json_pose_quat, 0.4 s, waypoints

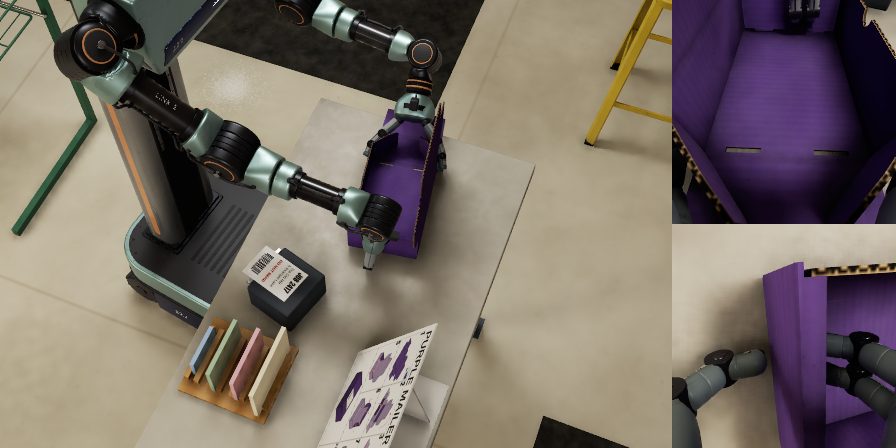R 580 -86 15, -19 23 -96, -28 92 27, 31, tips 0 -20 130, 12 27 131, -12 28 131. L 538 127 36, 27 -82 -50, -95 -30 -2, 126, tips 0 86 138, 12 -85 139, -12 -77 145. Base. Camera 1075 -945 1767, -29 42 -86, 85 52 -3
{"right": {"position": [0.580, -0.086, 0.015], "rotation": [0.075, 0.151, -0.977, -0.127], "gripper": 0.031, "thumb": [0.000, -0.020, 0.130], "index": [0.012, 0.027, 0.131], "middle": [-0.012, 0.028, 0.131]}, "left": {"position": [0.538, 0.127, 0.036], "rotation": [0.291, 0.696, -0.514, 0.409], "gripper": 0.126, "thumb": [0.000, 0.086, 0.138], "index": [0.012, -0.085, 0.139], "middle": [-0.012, -0.077, 0.145]}, "base": [0.000, 0.000, 0.000]}

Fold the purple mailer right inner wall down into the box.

{"right": {"position": [0.581, -0.088, 0.018], "rotation": [0.086, 0.154, -0.959, -0.220], "gripper": 0.029, "thumb": [0.000, -0.022, 0.130], "index": [0.012, 0.026, 0.130], "middle": [-0.012, 0.026, 0.130]}, "left": {"rotation": [0.293, 0.697, -0.514, 0.406], "thumb": [0.000, 0.075, 0.145], "index": [0.012, -0.084, 0.139], "middle": [-0.012, -0.059, 0.151]}}
